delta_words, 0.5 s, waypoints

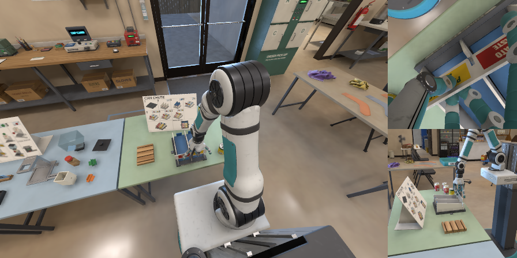R 17 768 432, -3 100 5, -24 -5 97, 1, tips 0 -6 145, 89 -29 145, 6 8 147, -6 8 147, -89 -29 145. Base. Camera 879, 0 77 63, 100 0 0

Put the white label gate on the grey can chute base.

R down 13 near 1 tipaway 0 open 6t500520486i500500500m487484486r512484487l499500500 B500500500
